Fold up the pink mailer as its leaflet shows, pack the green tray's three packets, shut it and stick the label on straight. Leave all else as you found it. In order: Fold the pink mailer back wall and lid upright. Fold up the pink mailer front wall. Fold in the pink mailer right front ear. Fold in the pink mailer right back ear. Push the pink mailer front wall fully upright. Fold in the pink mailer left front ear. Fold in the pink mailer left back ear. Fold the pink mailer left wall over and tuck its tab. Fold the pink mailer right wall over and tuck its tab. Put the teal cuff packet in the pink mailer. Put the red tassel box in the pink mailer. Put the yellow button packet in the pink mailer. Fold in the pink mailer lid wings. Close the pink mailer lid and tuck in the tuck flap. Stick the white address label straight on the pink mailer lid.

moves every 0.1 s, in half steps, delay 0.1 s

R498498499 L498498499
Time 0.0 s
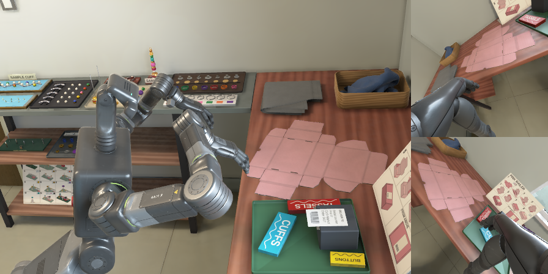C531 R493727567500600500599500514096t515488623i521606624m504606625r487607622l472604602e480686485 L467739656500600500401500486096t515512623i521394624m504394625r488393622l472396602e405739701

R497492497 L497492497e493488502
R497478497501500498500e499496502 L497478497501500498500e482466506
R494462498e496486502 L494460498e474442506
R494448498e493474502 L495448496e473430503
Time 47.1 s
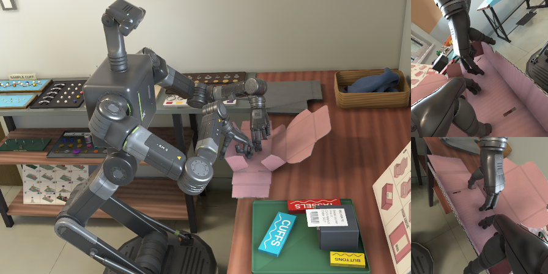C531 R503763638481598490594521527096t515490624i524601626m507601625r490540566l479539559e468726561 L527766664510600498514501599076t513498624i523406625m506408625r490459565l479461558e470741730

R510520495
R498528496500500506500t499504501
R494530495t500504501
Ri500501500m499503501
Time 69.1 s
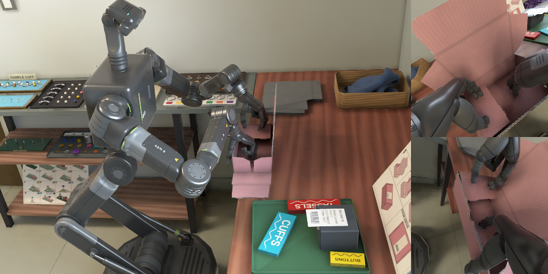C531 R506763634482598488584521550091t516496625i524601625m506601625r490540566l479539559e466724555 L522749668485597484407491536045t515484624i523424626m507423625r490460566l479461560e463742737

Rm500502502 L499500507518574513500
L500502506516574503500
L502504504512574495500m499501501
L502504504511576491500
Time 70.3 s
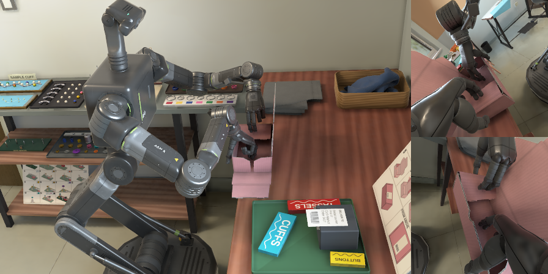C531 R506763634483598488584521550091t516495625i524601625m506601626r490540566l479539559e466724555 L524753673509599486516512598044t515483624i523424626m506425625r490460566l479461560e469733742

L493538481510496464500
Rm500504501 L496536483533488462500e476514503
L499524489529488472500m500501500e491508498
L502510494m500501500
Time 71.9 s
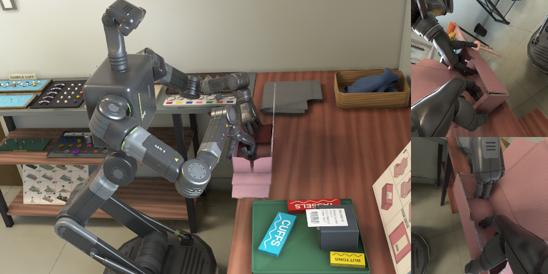C531 R506763634482598488584521550090t515496625i524601625m506601625r490540566l479539559e466724555 L524761672535593504512491599034t515475623i524425625m506428625r490460564l478461558e462737744

L503502503506498500500t501493499i500505499m500506498r500499498
L503502503506498500500t501492499i499505499m500506499l500500499
L502502504506498500500t501492499i499506499m500506499
L502500504506498500500t501491498i500506499m500507498l500500499
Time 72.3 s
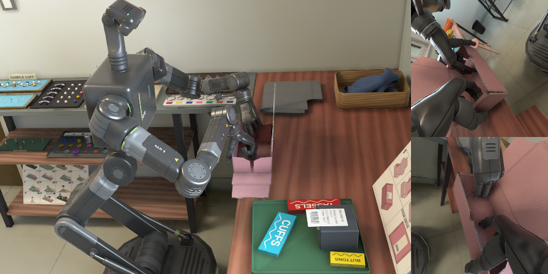C531 R506763634482598488584521550089t515497625i524601625m506601625r490540566l479539559e466724555 L524762673536593508511487599025t515471623i523430625m506432624r491459562l479460556e462737744

Rm500505502 L503500503t501491498i500506499m500508498r499500499l500500499
Lt501490498i500506499m500509498
L503500503t501489497i499507499m499510497r500500499l500500499
L502500504497502500500t501487497i499508499m499511497
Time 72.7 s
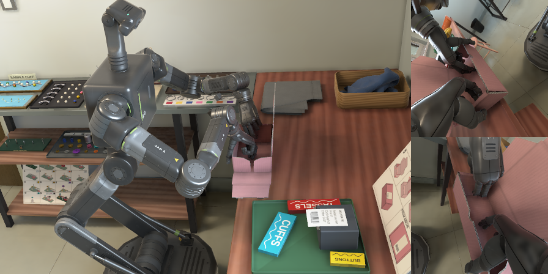C531 R506763634483598488584521550090t516497625i524601625m506601625r490540566l479539559e466724555 L524761674536593510510485598021t515468623i524432625m507433625r490459561l478460555e463737744

L502498507490504502500t501486496i499509498m499512496r500500499
L502496507485506503500t502485495i499510497m500513495l500500499
Rm499505501 L502496507482506503500t502484495i499512497m500515495r500499499
L502494507482506503500t502484494i499512497m500515494r500499499
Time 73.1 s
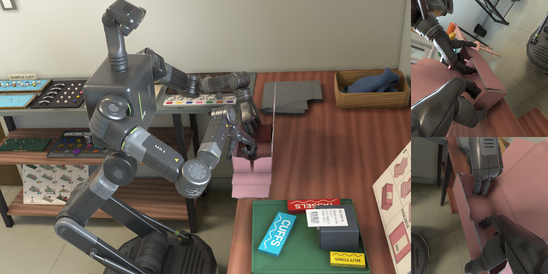C531 R506763634483598488584521550089t516497625i524601625m506601625r490540566l479539559e466724555 L524761674535594502514493599019t515466623i523432625m506433625r490459560l478460554e461737746

L502494507482506503500t502483494i499512497m499515494l501499499
L502494507482506503500t502482493i499513496r500500499
L502492507482506503500t502481493i499514496m499516493
L502490507482506503500t502480492i498514496m499516493
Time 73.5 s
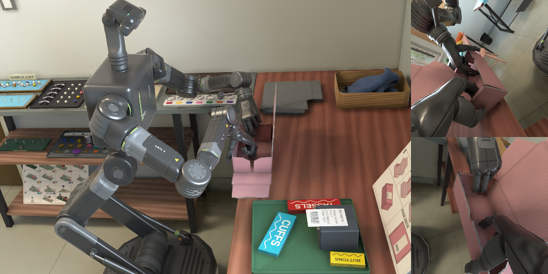C531 R506763634482598488584521550090t516497625i524601625m506601625r490540566l479539559e466724555 L524761675533594488518506598015t515465623i524434625m506436625r490458559l479459553e458737748

L502490507482508503500t502479492m499516493r500500499l500500499
L502490504483506501500t502479491i498512496m499515493
Lt502478491i499512496m500515493
Rm500506502 Lt502477489m500514493r499499499
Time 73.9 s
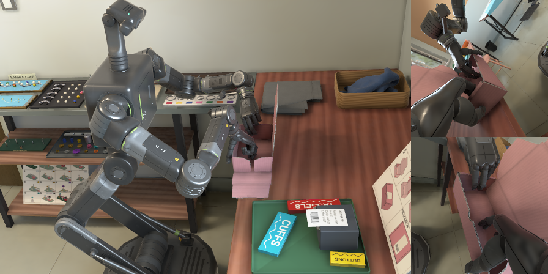C531 R506763634482598488584522550090t515497625i524601625m506601625r490540566l479539559e466724555 L524761676530592477522517596005t515461622i523441623m505442624r490458558l479459552e456738748

L501490498t502476489i499510497m500514494
Lt502474488i498511496m499515493r500499499
L501492498502500501500i498512496m500516492l500499499
Rm500507501 L502500494519496514500t501478490i498510497m500514493r500500499
L506510490541490530500t500481492i499508497m499513494r500500499
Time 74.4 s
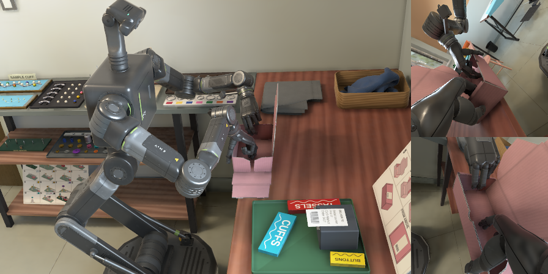C531 R506763634482598488584521550090t515497625i524601625m506601625r490540566l479539559e466724555 L524761676529593477521517596004t516461623i524442624m508442625r490457557l478458552e455738748

L509518489546492542500t499485494i499506498m497510495l500500499
Rt500499500 L511526494533496544500t499490496i500502499m500507497r500499499
Rt500498500 L510532498519498533500t500488496m501506498
Rt500496500 L507538501508498518500t502485495i499504499m500506498
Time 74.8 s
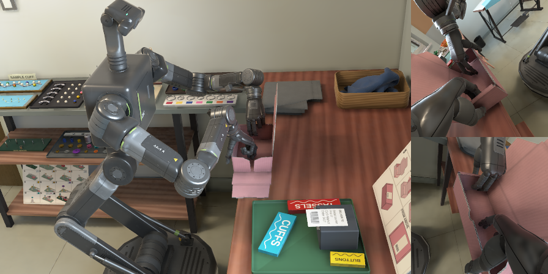C531 R505763634482598487584521550091t515496625i524601625m506603625r490540566l479539559e466724555 L524761675506600502516497599005t515464623i523443624m506445623r490456554l478458550e469733742

hold
Rm499503502 Li499502499
Lt502484495
Lm500504499
